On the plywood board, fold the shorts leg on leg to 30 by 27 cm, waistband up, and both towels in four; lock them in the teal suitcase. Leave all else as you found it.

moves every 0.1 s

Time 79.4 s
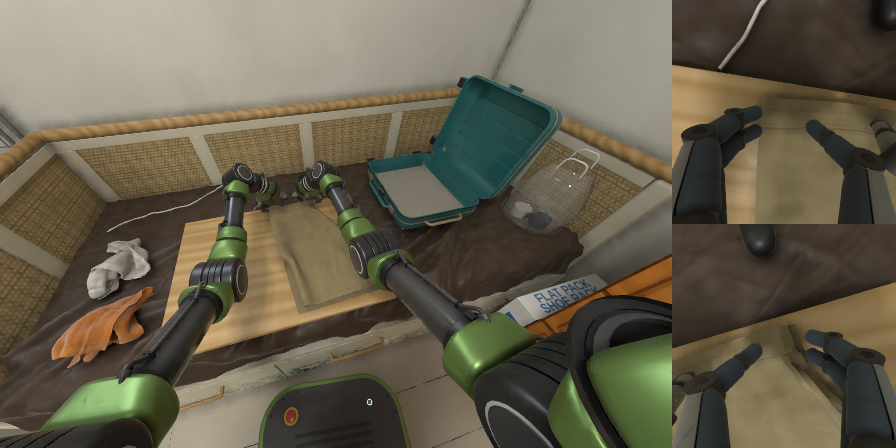C548 R470661429494589544600502509047t500467646i512532647m488531647e523610325 L434660418494595530594495533048t500533645i512468646m488468646e434617309 E492548

R499519502 L495520501496502499500
R500517502499499499500 L496518501497502499500
R500514501 L497516501497501499500
R501508501 L498510501
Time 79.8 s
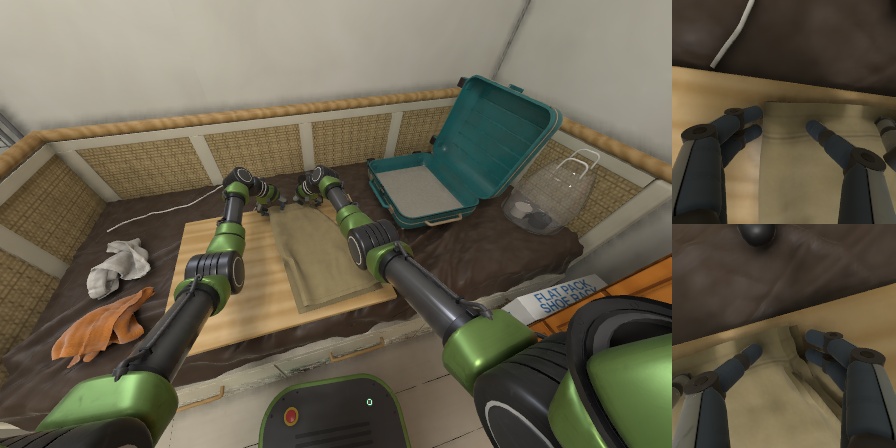C548 R469667430495590543600501510047t500467646i512532647m488531647e522604328 L433666418496596527595495531048t500533645i512468646m488468646e432613312 E492548

R501504499 L499505499
hold
hold
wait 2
R501499498500500499500
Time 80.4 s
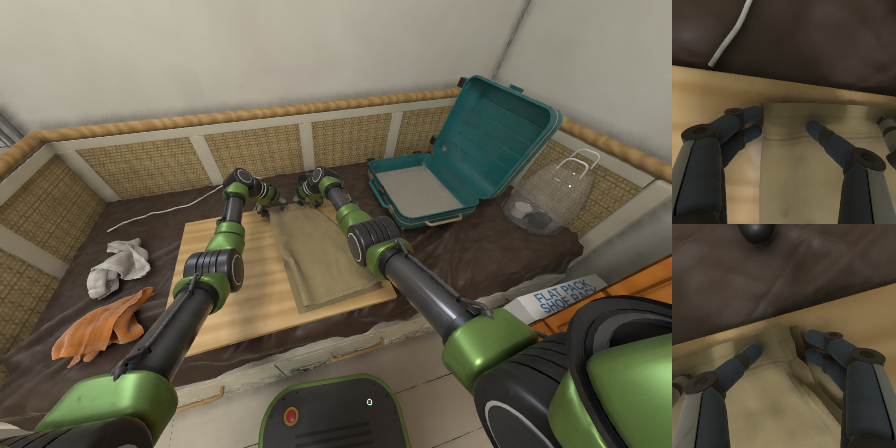C548 R469668431495590543600501510047t500467646i512532647m488531647e522602329 L433667418496596526595495531048t500533645i512468646m488468646e432612312 E492548

R501498497
hold
R501498496
hold
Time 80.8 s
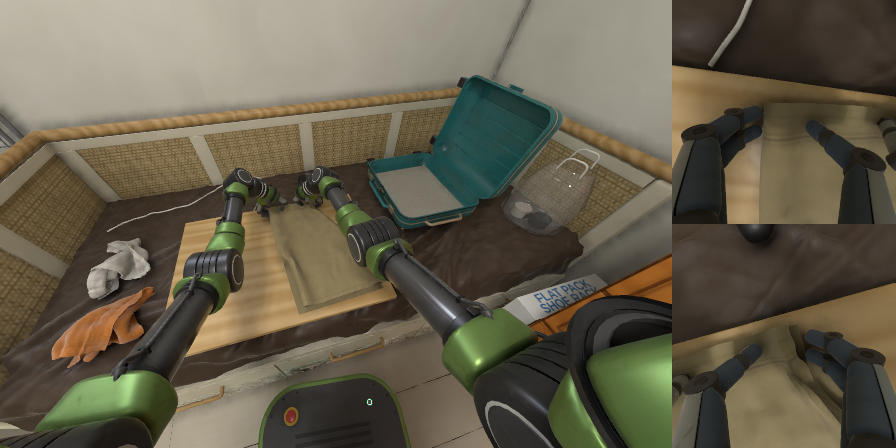C548 R469667430496590543600500510047t500467646i512532647m488531647e522603328 L433667418496596526595495531048t500533645i512468646m488468646e432612312 E492548

hold
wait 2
R501499498
R501500498 L501501499
R501501498 L501502499
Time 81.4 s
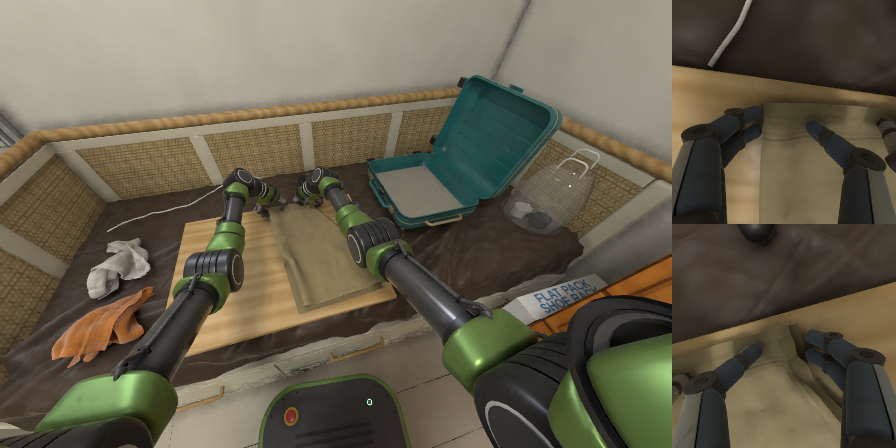C548 R469667430496590543600500510047t500467646i512532647m488531647e522603328 L433668418496596526595495531048t500533645i512468646m488468646e432612313 E492548

R501502498 L501502499
L500502499
R501501498
R501501498 L500501499
